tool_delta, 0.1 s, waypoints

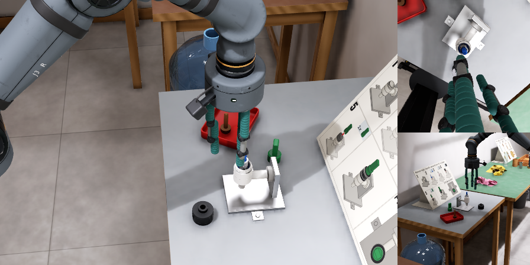R 58 769 701, 1 100 0, 100 -1 -8, 49. Camera 936, 0 72 69, 100 1 0

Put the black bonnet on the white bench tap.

R467461511501499476511
